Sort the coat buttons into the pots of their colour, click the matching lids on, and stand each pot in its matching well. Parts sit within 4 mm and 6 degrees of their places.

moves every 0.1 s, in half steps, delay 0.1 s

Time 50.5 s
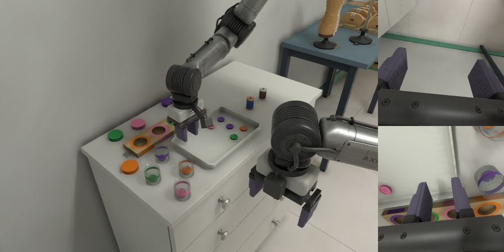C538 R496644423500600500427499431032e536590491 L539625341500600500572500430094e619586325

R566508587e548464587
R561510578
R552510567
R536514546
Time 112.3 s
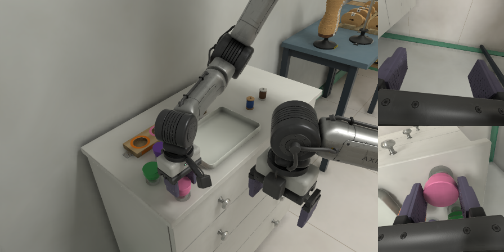C538 R490648376500600500428500431048e528595448 L539624341500600500572500430094e619586325

hold
R507528507
hold
R507526507
R504514504
R502500502
R502486502
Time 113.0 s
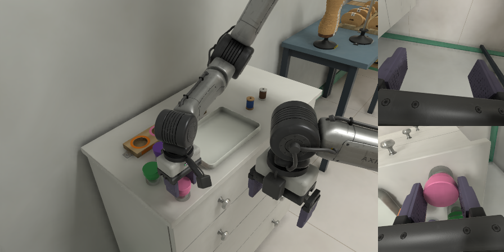C538 R490648376500600500428500431048e528595449 L539625341500600500572500430094e619586325

R500470500
R498446502
R495432506
R492442523e483490527
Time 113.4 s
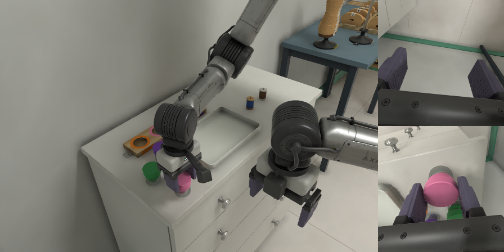C538 R490642376500600500428500431048e527595449 L539624341500600500572500430094e619586325

R486460543e484490541
R479478570e488490561
R474492588
R470500602
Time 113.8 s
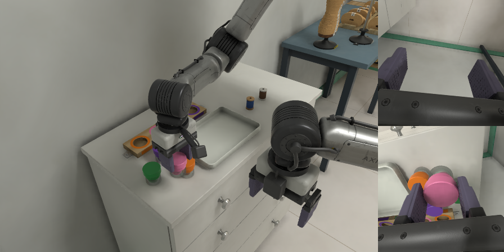C538 R487632384500600500428500431048e524593457 L539624341500600500572500430094e619586325

R468502603
R466502603
R468500603
R468500603
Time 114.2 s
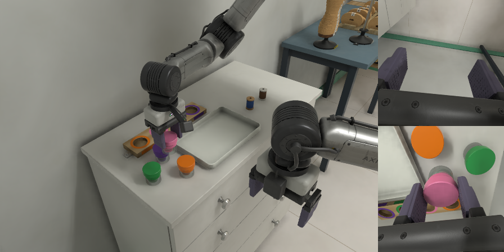C538 R481632406500600500428500431048e524590475 L539624341500600500572500430094e619586325

R468500603e500466580
R468504601
R471510596
R477526576
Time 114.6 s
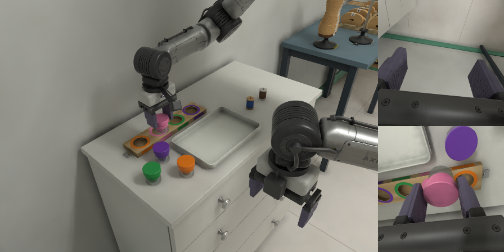C538 R474633427500600500428500431048e525583492 L539625341500600500572500430094e619586325

R485538553
R491540527
R497532510
R500520502
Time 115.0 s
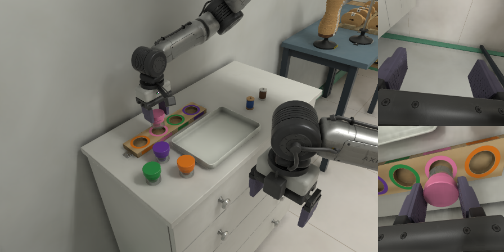C538 R470639440500600500428500431048e527581498 L539625341500600500572500430094e619586325

hold
hold
hold
R500506500
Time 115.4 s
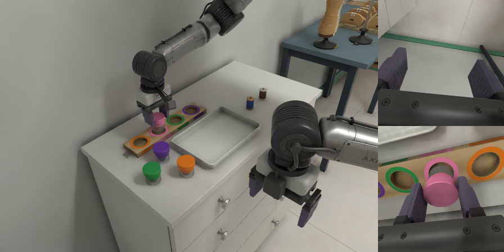C538 R470642440500600500428500431048e527582497 L539625341500600500572500430094e619586325

R498514500
R500518500
R500516500
R500514500
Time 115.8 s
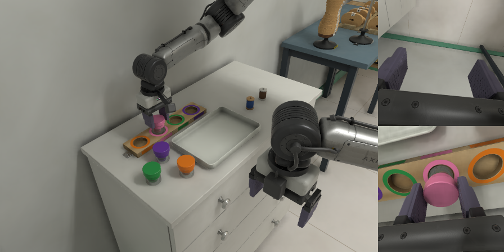C538 R470644440500600500428500431048e527582496 L539625341500600500572500430094e619586325

R500512498
R500508498
hold
R500502500
hold
R500500500
hold
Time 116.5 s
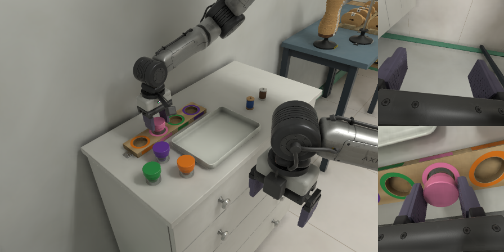C538 R470646440500600500428500431048e528583496 L539625341500600500572500430094e619586325

hold
hold
R500500500500500500510
hold
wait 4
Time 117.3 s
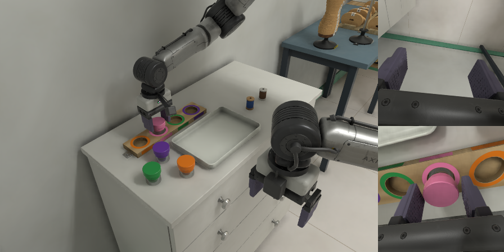C538 R470646440500600500428500431058e528583496 L539625341500600500572500430094e619586325

hold
R500488500
R502474498
R507468487
R515474471
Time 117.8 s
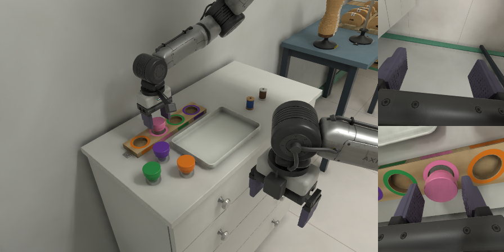C538 R470643440500600500428500431058e527583496 L539625341500600500572500430094e619586325

R527484444
R540492421
R547494404
R552494396
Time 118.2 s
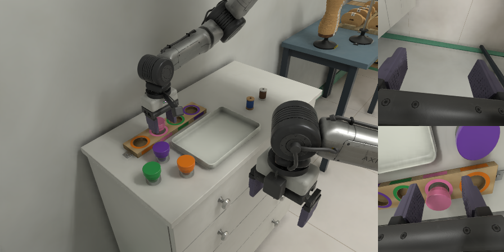C538 R477640427500600500428500431058e528585492 L539625341500600500572500430094e619586325

R552494394
R552494396
R547494408
R539496423e503516444
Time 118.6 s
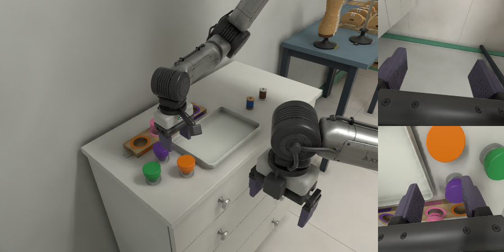C538 R488638405500600500428500431058e529592477 L539625341500600500572500430094e619586325

R525506450
R513514473
R507514489
hold
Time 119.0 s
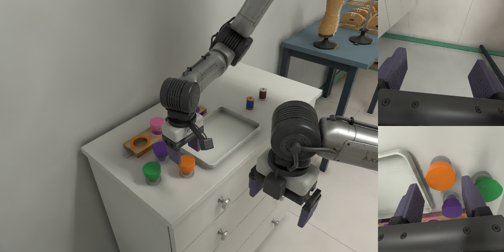C538 R492640396500600500428500431058e530595468 L539625341500600500572500430094e619586325

R500502500
hold
hold
hold
R500516500
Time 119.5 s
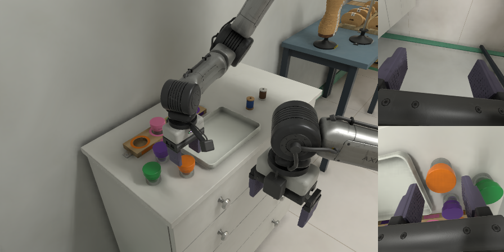C538 R493640395500600500428500431058e531595468 L539625341500600500572500430094e619586325

R500530500
R502536500
R500532500
R500520502
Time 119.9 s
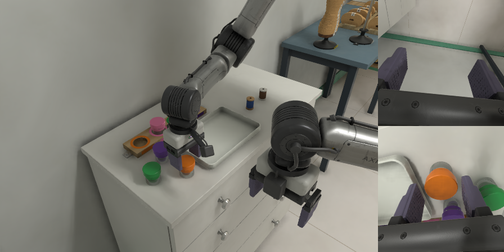C538 R493645395500600500428500431058e532596467 L539625341500600500572500430094e619586325

hold
R500500500
R498500500500500500483
hold
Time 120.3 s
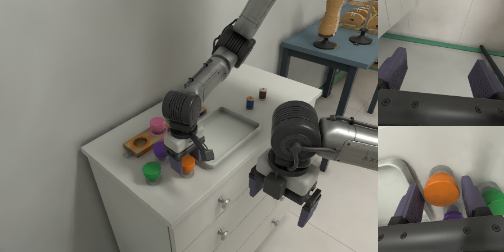C538 R493648396500600500428500431058e532596467 L539625341500600500572500430094e619586325

R500500500
hold
hold
hold
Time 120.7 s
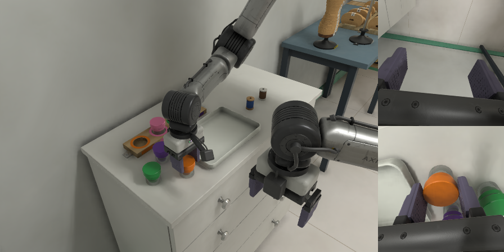C538 R492648396500600500428500431048e532596467 L539625341500600500572500430094e619586325

R500498500
R500486500500500500492
R498470500
R491450505
R485438515
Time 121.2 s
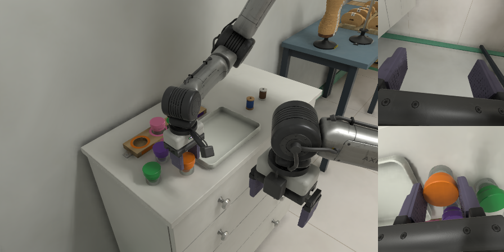C538 R492644396500600500428500431048e532596467 L539625341500600500572500430094e619586325

R467442529
R450456543
R434476556e466472537
R425492565e466470539
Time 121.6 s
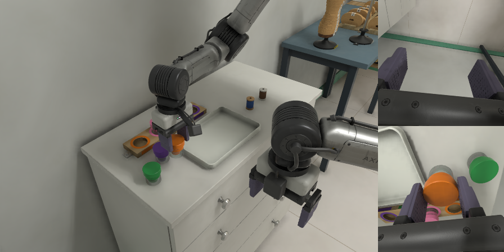C538 R484633402500600500428500431048e527593472 L539625341500600500572500430094e619586325

R421500569e470470537
R419500569
R421504567
R428510561
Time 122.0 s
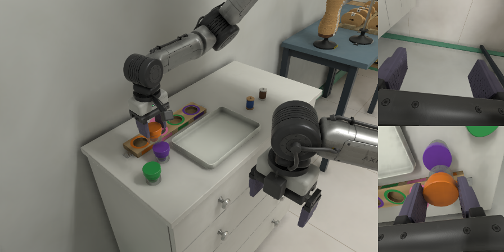C538 R468633417500600500428500431048e521587479 L539625341500600500572500430094e619586325

R445524549
R463538535
R480540516
R493532505
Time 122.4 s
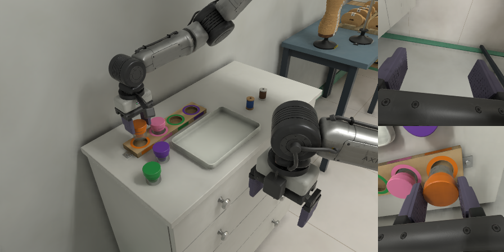C538 R457638426500600500427500431048e517583481 L539625341500600500572500430094e619586325

R498518500
hold
hold
hold
hold
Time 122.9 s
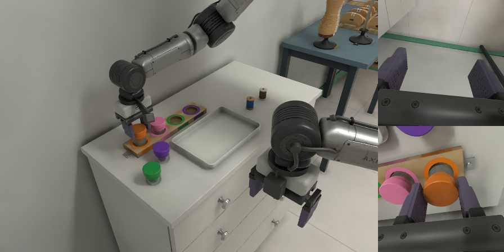C538 R457642426500600500428500431048e518584480 L539625341500600500572500430094e619586325

R500506502
R498512502
R500516502
R500516500
R500516500
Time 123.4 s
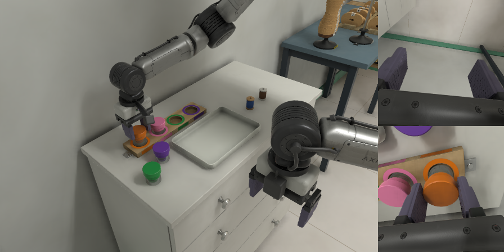C538 R457644427500600500428500431048e518584479 L539625341500600500572500430094e619586325

R500514500
hold
hold
R500502500500500500510
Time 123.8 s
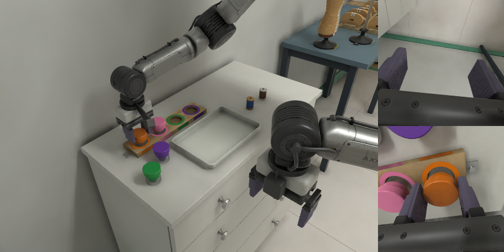C538 R456646427500600500428500431048e518585478 L539625341500600500572500430094e619586325

hold
hold
hold
R500498500
R500484500
